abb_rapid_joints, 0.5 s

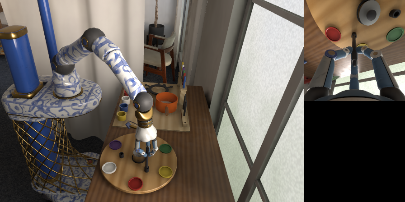R joints 36 50 -2 77 4 46 -71, 531 -360 134, 11 -6 -99, 86 51 6, 5, tips 0 -12 146, 10 6 146, -7 4 146. Torso joints 576. Base. Camera 555 -1045 840, -2 84 -54, 100 6 5
MoveAbsJ [36.5,49.7,-2.2,77.0,3.8,46.2,-71.0], vmax, fine, tool0;
g_MoveTo 5.4;
Set_thumb [0.0,-12.5,146.2];
Set_index [10.3,6.0,146.5];
Set_middle [-6.8,3.6,145.7];
Set_torso [576.3];
Set_base [0.0,0.0,0.0];

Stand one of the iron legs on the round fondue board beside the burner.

MoveAbsJ [36.5,50.9,-2.1,77.1,3.8,44.8,-71.0], vmax, fine, tool0;
g_MoveTo 0.0;
Set_thumb [1.0,4.5,137.2];
Set_index [-8.0,-9.7,133.2];
Set_middle [7.2,-4.4,136.7];
